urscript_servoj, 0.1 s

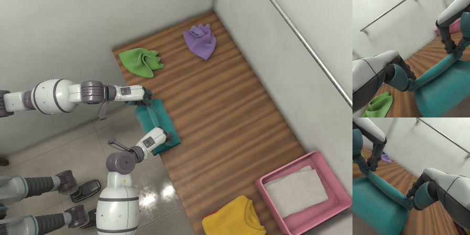R joints 41 33 -61 115 -13 -63 63, 627 3 95, 39 8 -92, 90 18 39, 0, tips 22 43 154, 31 63 155, 5 61 154. L joints 11 27 -15 118 9 -47 19, 626 188 95, 39 -8 -92, -90 18 -39, 0, tips 23 -46 154, 31 -64 155, 5 -59 154. Torso joints 535. Base. Camera 562 -269 1148, 14 30 -94, 90 -43 0
servoj([0.7070, 0.5764, -1.0700, 2.0039, -0.2190, -1.0915, 1.1063]) # right
rq_move(255) # right
set_thumb([0.022, 0.043, 0.154]) # right
set_index([0.031, 0.063, 0.155]) # right
set_middle([0.005, 0.061, 0.154]) # right
servoj([0.1953, 0.4702, -0.2593, 2.0626, 0.1594, -0.8288, 0.3329]) # left
rq_move(255) # left
set_thumb([0.023, -0.046, 0.154]) # left
set_index([0.031, -0.064, 0.155]) # left
set_middle([0.005, -0.059, 0.154]) # left
set_torso([0.535])
set_base([0.000, 0.000, 0.0000])

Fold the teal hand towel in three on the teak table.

servoj([0.6604, 0.5824, -1.0813, 2.0143, -0.3022, -1.0767, 1.1372]) # right
set_thumb([0.025, 0.079, 0.139]) # right
set_index([0.028, 0.040, 0.144]) # right
set_middle([0.007, 0.050, 0.148]) # right
servoj([0.1329, 0.4615, -0.2472, 2.0741, 0.1217, -0.7642, 0.3371]) # left
set_thumb([0.026, -0.080, 0.139]) # left
set_index([0.028, -0.039, 0.145]) # left
set_middle([0.007, -0.049, 0.149]) # left
